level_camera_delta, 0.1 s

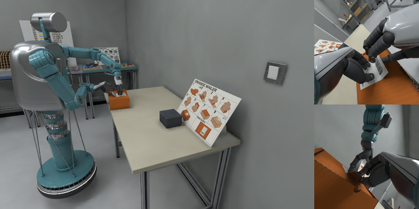R -358 462 1334, 82 57 -9, 57 -82 0, 18, tips 15 29 125, 21 62 125, 4 62 126. L -308 482 1349, 0 100 2, -45 -2 89, 23, tips 15 -27 124, 21 -65 125, 4 -66 125. Base. Camera 1366, 0 40 92, 100 -1 0

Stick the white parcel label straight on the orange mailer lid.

R501500500500500500498t500502500i500500500m500500500 L499508502501500501504t500500500i500495501m500497501 B500500500
